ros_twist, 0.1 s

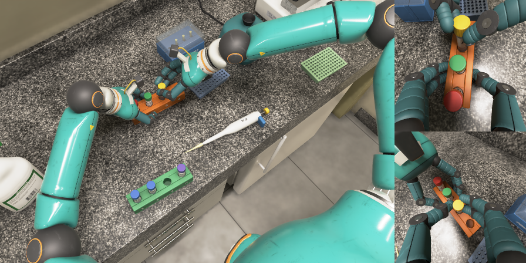R 602 -104 77, 48 55 -69, 75 -66 -1, 9, tips 0 -19 144, 12 6 146, -12 9 146. L 604 -50 22, 6 -58 -81, -100 2 -9, 39, tips 0 28 145, 12 -28 147, -12 -28 147. Camera 160 147 792, 35 -30 -89, -62 -79 2

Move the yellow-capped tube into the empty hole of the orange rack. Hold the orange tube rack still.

right_twist: {linear: {x: 0.008, y: 0.000, z: -0.020}, angular: {x: 0.00, y: 0.00, z: 0.00}}
right_gripper: {position: 0.000}
right_thumb: {thumb_x: 0.000, thumb_y: 0.000, thumb_z: 0.000}
right_index: {index_x: 0.000, index_y: 0.000, index_z: 0.000}
right_middle: {middle_x: 0.000, middle_y: 0.000, middle_z: 0.000}
left_twist: {linear: {x: 0.000, y: 0.000, z: 0.000}, angular: {x: 0.00, y: 0.00, z: 0.00}}
left_gripper: {position: 0.024}
left_thumb: {thumb_x: 0.000, thumb_y: 0.000, thumb_z: 0.000}
left_index: {index_x: 0.000, index_y: 0.000, index_z: 0.000}
left_middle: {middle_x: 0.000, middle_y: 0.000, middle_z: 0.000}
